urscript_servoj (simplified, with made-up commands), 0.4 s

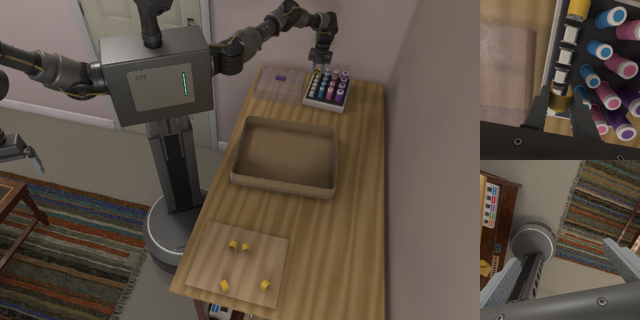R joints -18 139 28 107 -75 44 133, 431 -426 471, 0 0 -100, 0 -100 0, 110. L joints 83 129 -120 49 -65 26 -22, -195 802 138, 0 0 -100, 61 80 0, 27. Torso joints 858. Base. Camera 1153 -29 1194, -63 19 -75, 29 96 1
right: servoj([-0.3128, 2.4247, 0.4973, 1.8673, -1.3144, 0.7660, 2.3249])
right: rq_move(0)
left: servoj([1.4521, 2.2554, -2.0895, 0.8614, -1.1280, 0.4463, -0.3920])
left: rq_move(192)
set_torso([0.858])
set_base([0.000, 0.000, 0.0000])

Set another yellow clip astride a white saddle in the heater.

right: servoj([-0.3122, 2.4250, 0.4979, 1.8680, -1.3145, 0.7663, 2.3259])
left: servoj([1.5240, 2.2307, -2.1710, 0.8092, -1.0965, 0.4488, -0.4006])
left: rq_move(205)
